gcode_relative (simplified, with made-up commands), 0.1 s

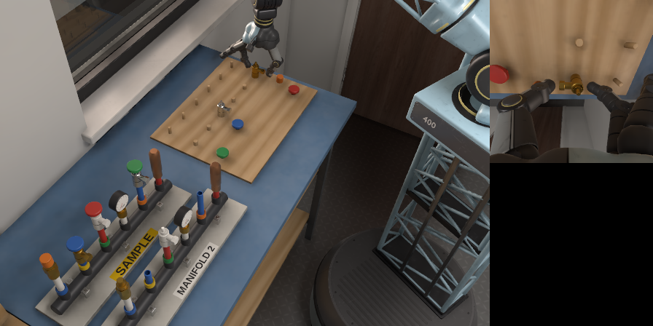R 148 -725 56, 2 -4 -100, 42 -91 4, 60, tips 0 -43 176, 30 125 157, 0 40 178, -30 123 159. Base. Camera 1024 362 1154, -40 -52 -75, -81 59 2

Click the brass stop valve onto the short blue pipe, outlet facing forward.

G91 G1 X0.3 Y-0.4 Z-1.2 A0.0 B0.0 C0.0 S54.9
M100 (thumb) 0.0 3.3 -0.3
M100 (middle) 0.0 -2.7 0.0
